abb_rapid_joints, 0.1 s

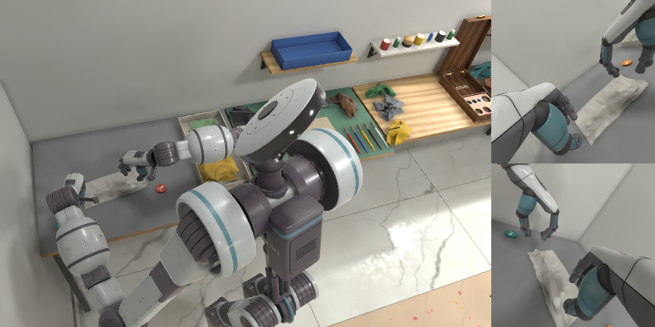R joints 68 22 -80 104 17 -62 56, 640 167 94, 14 9 -99, 85 50 17, 37, tips 21 29 153, 30 87 155, 6 87 154. L joints 19 31 6 107 46 -66 -18, 650 381 95, 15 -6 -99, -92 36 -16, 30, tips 21 -33 153, 30 -83 155, 6 -83 154. Torso joints 524. Base. Camera -381 511 1531, 45 -42 -78, -58 -81 10
T_ROB_R: MoveAbsJ [67.7,21.7,-80.1,103.5,17.1,-62.3,55.8], vmax, fine, tool0;
T_ROB_R: g_MoveTo 37.2;
T_ROB_R: Set_thumb [21.5,29.2,153.2];
T_ROB_R: Set_index [29.6,86.8,154.8];
T_ROB_R: Set_middle [5.7,86.9,154.4];
T_ROB_L: MoveAbsJ [19.1,30.9,6.5,106.8,46.5,-66.2,-18.3], vmax, fine, tool0;
T_ROB_L: g_MoveTo 29.9;
T_ROB_L: Set_thumb [21.3,-33.0,153.0];
T_ROB_L: Set_index [30.0,-83.5,154.7];
T_ROB_L: Set_middle [5.5,-83.2,154.4];
Set_torso [524.2];
Set_base [0.0,0.0,0.0];

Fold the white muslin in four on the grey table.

T_ROB_R: MoveAbsJ [70.9,21.0,-81.9,100.1,25.2,-56.3,47.3], vmax, fine, tool0;
T_ROB_R: g_MoveTo 55.3;
T_ROB_R: Set_thumb [21.5,19.1,153.2];
T_ROB_R: Set_index [29.6,96.9,154.8];
T_ROB_R: Set_middle [5.7,96.9,154.4];
T_ROB_L: MoveAbsJ [19.7,31.7,6.4,106.8,47.5,-67.6,-18.2], vmax, fine, tool0;
T_ROB_L: g_MoveTo 30.1;
T_ROB_L: Set_thumb [21.4,-32.9,152.9];
T_ROB_L: Set_index [30.5,-82.7,154.9];
T_ROB_L: Set_middle [5.5,-83.3,154.2];
Set_base [-0.1,0.1,0.0];
